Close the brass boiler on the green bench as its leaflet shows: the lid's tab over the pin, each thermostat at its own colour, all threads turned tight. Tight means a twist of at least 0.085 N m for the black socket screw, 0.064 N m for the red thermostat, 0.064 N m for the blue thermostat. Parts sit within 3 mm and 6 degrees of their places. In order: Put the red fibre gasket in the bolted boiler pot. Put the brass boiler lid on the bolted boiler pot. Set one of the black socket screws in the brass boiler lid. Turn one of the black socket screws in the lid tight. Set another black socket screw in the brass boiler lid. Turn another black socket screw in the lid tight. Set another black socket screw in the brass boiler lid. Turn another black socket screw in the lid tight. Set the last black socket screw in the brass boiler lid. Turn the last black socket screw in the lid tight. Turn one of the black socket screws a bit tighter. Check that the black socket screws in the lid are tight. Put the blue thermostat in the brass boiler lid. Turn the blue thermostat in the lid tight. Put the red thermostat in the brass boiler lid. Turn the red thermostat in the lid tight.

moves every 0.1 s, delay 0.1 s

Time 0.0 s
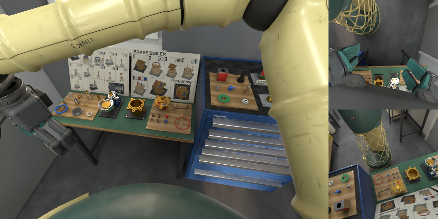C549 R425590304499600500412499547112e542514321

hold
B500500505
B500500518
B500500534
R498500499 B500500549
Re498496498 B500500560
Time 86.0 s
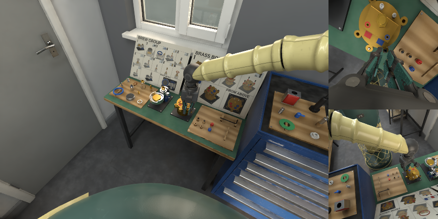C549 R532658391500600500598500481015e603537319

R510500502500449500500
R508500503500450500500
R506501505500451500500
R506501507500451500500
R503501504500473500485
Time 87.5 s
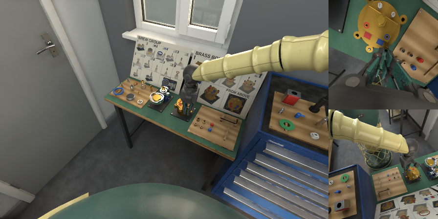C549 R530659391500600500591500458008e601536319

R495501506500543500500
R497501504501523500500
hold
R500501500
hold
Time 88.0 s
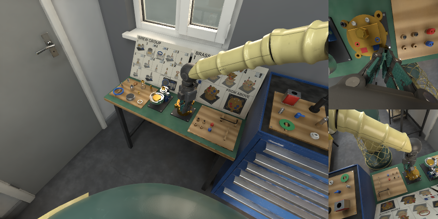C549 R528659394500600500550500414008e593532321

R501500499500489500510
R504500496500468500507
R506499494500452500500
R508500494499447500500
R509499496499447500500
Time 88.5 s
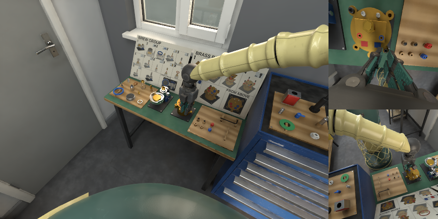C549 R530659392500600500581500441015e599535320

R509500498500448501500e519514496
R509500500500449501500e517514496
R508500501500450500500
R508500503500450500500
R507500505500451500500
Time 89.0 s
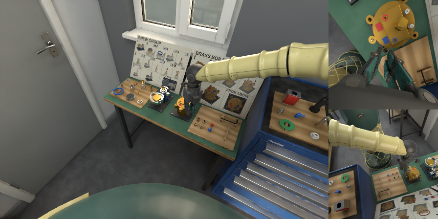C549 R534659391500600500594500534015e609543317

R506501506500451500500
R503501505500466500485
R499501500500504500500
R495500495500536500500
R493500494500549499500
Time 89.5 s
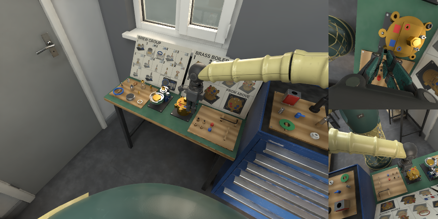C549 R537659393500600500560500580009e613549317

R492500495500550500500
R491500497500550500500
R491500498500551500500e483484504
R491500500500551500500e481483504
R491500502500552500500e480484504
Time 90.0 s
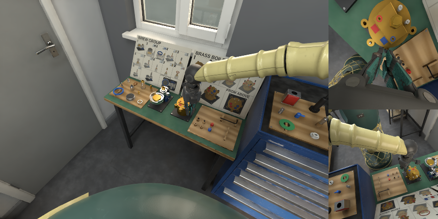C549 R533659391500600500600500500008e606541318

R491500504500553500500e479485504
R492500505500553500500e478485504
R494500505500540500510
R500499500501500500507
R505499495501463500500
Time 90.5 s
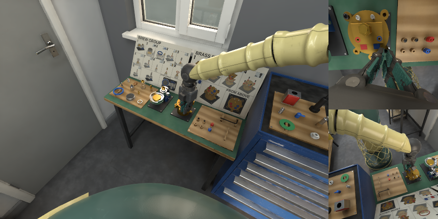C549 R529659393500600499560499420012e595533321

R508499494500448500500
R508499496500448501500
R509500498500448501500
R509500500500448500500
R509500501500449500500
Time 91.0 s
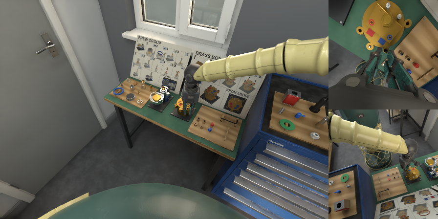C549 R532659391500600500600500493016e607540318

R508500503500450500500
R507500504500451500500
R507501506500451500500
R504501506500460500485
R500501501500496500500e497497501
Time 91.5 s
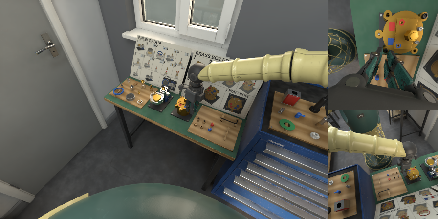C549 R537659393499600500564500577016e614549316

R495500496500532500500e492486501
R493500494500547499500e490485502
R492500495500550499500
R491500496500551500500
R491500498500551500500
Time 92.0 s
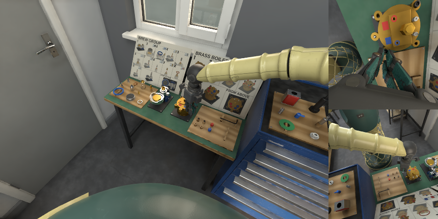C549 R535660391500600500591500541009e610544317

R491500500500551500500
R491500502500552500500
R491500503500552500500
R492500505501553500500
R494500506501546500510e479485503
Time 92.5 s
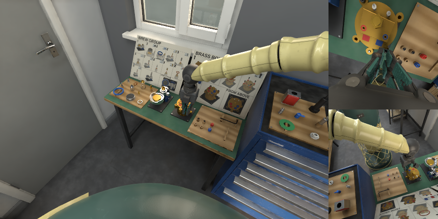C549 R530659392500600500585500447009e601537320

R499499501500509500506e495495500
R504498495500468500500
R508498493500450501500
R509499496500448501500
R509500498500448500500
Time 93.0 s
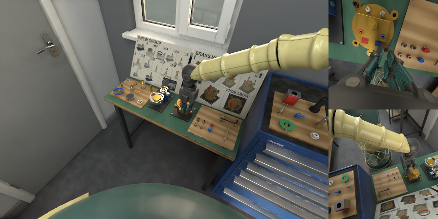C549 R530659391500600500587500451015e601537319

R509500500500448500500
R508501501500449500500
R509500502500450500500
R507500504500450501500
R507500506500450500500
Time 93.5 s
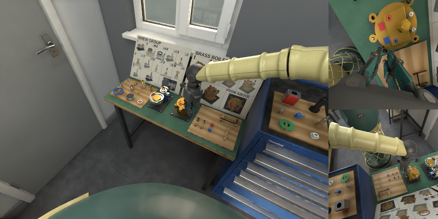C549 R535659391500600500590500544015e611545317

R505501506500455500485
R501501502500488500500
R496501496500526500500e494490501
R493501494500546500500
R492501495500550500500
